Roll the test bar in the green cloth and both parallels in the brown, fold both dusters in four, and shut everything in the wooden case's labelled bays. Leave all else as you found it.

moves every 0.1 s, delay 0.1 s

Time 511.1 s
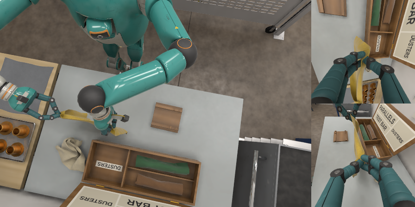C581 R398665266568562460461483409000t500494644i512502647m488501645e318655347 L452665256496597475481475405000t500505646i512497646m488497648e515627309

hold
hold
hold
hold
hold
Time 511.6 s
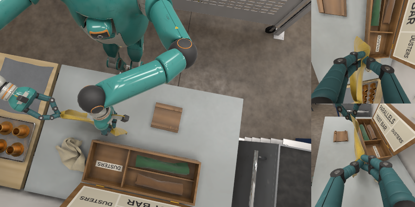C581 R398665266568562460462483409000t500494644i512502647m488501645e318655347 L452665256496597475481475405000t500505646i512497646m488497648e515627309

hold
R497502496 L498502496
R494505492 L495505492
R493508490 L494509490
R493509491 L495511491
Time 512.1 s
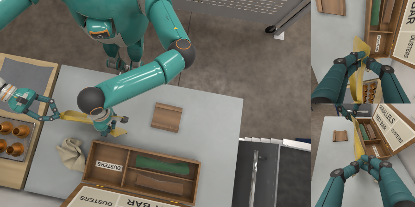C581 R397666264568562460462483409000t500494644i512502647m488501645e319656347 L450666254496597475481475405000t500505646i512497646m488497648e513627308

R498509498 L499513498
R502510505 L503513504
R505510509 L506511509
R506509511 L508510512
